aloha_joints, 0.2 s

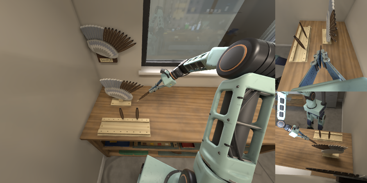R joints 0 39 15 89 35 64 -134, 504 275 240, -23 62 -75, 81 55 20, 2. Torso joints 424. Base. Head 24 45. Camera -6 168 737, 65 29 -71, 41 -91 0
[-0.001, 0.680, 0.268, 1.554, 0.612, 1.123, -2.347, 0.01, 0.424, 0.000, 0.000, 0.000, 0.417, 0.784]

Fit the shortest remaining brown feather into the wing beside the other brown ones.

[0.065, 0.806, 0.319, 1.445, 0.661, 1.207, -2.453, 0.00, 0.424, 0.000, 0.000, 0.000, 0.416, 0.784]
